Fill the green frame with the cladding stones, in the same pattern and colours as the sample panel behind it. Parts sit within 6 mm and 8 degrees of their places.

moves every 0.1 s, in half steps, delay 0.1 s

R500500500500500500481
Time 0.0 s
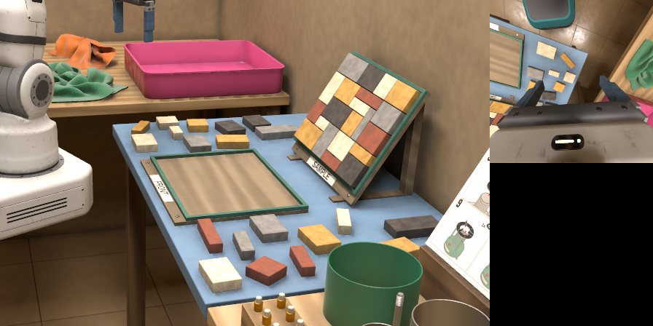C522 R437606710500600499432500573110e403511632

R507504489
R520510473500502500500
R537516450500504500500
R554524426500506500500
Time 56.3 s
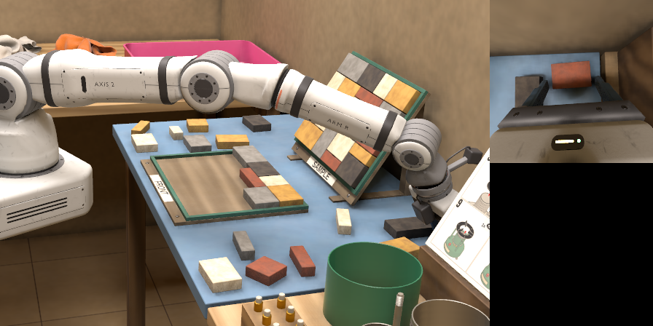C522 R604663568545587518537501407091e489595584

hold
R500500500500500500476
hold
hold
hold
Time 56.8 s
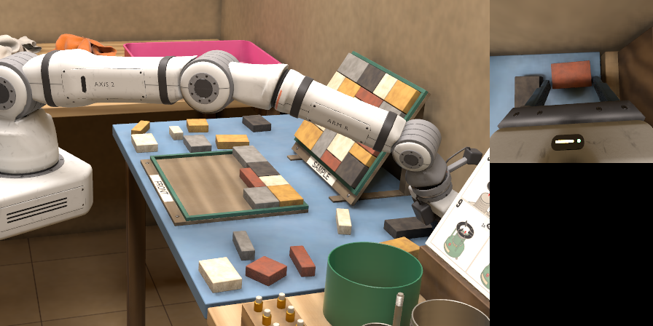C522 R604663568545587518537500407080e489595584

hold
hold
R500488500
R500466500
R493444503499492498500
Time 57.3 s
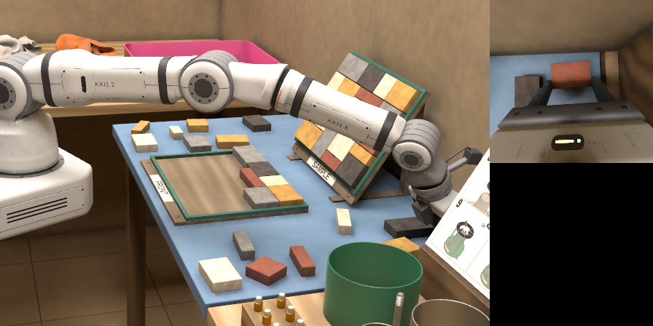C522 R603663568545587518537501407076e489595584

R475436507499478498500
R462448512500468500500
R456464514503464501500
R455480517503460501500
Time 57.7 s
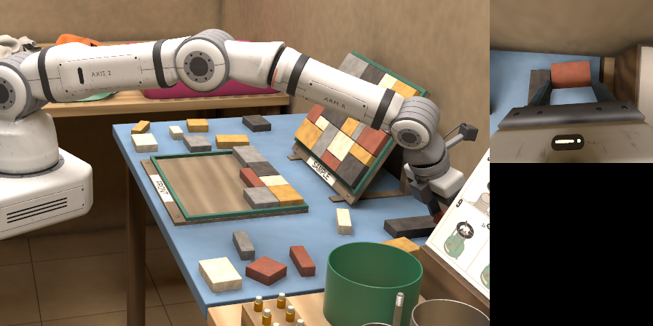C522 R599652570543587524549500413076e487584584

R454488515500460500500
R455494517500460500500
R457496516500460500500
R457498516501460502500
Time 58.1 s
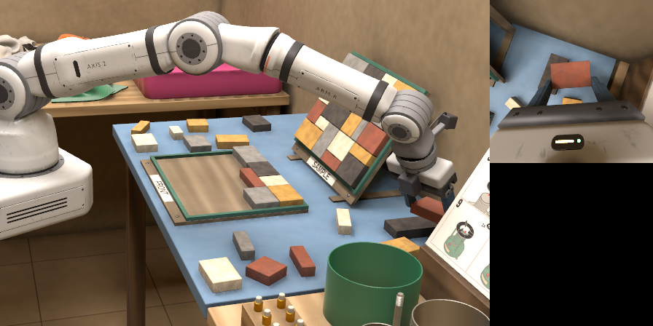C522 R590649573534587535571500430076e484577582

R455498517501460502500
R455498517502460499500
R454498515502460499500
R454500515500460500500
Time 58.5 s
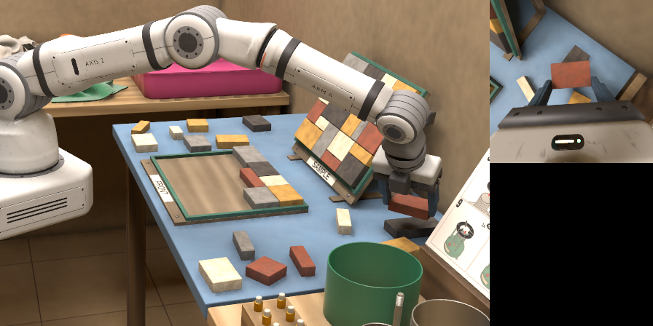C522 R581649577523587544588501453076e483574582

R457498516500460500500
R455498517500460500500
R455498517501460502500
R455498517501460502500
